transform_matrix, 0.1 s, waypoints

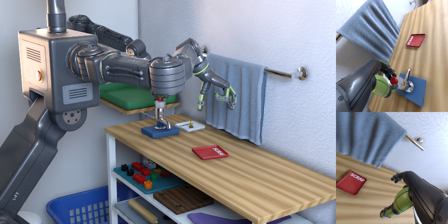R 412 -363 225, 0 1 -100, 93 -36 -1, 92, tips 15 -7 124, 24 101 125, 6 101 125, -10 40 66, -21 39 60. L 484 61 158, 1 2 -100, -66 75 1, 16, tips 15 -31 124, 24 -62 125, 6 -62 125, -10 -42 56, -22 -41 51. Base. Camera -692 -1605 681, 57 78 -28, 81 -59 0
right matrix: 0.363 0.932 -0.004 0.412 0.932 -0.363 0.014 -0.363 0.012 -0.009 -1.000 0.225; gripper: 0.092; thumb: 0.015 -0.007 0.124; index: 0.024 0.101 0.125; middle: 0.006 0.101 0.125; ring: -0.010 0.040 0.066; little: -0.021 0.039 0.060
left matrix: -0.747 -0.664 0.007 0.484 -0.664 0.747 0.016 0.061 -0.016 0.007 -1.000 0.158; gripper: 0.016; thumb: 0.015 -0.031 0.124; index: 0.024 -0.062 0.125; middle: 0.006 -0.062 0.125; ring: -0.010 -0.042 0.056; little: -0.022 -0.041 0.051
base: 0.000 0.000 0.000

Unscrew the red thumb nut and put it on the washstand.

right matrix: 0.358 0.934 0.000 0.412 0.934 -0.358 0.010 -0.363 0.009 -0.003 -1.000 0.225; thumb: 0.015 -0.006 0.124; index: 0.023 0.101 0.125; middle: 0.006 0.100 0.125
left matrix: -0.490 -0.871 0.008 0.485 -0.871 0.490 0.014 0.060 -0.016 0.000 -1.000 0.159; gripper: 0.001; thumb: 0.016 -0.044 0.120; index: 0.023 -0.056 0.123; middle: 0.006 -0.056 0.122; ring: -0.011 -0.043 0.056; little: -0.021 -0.041 0.052
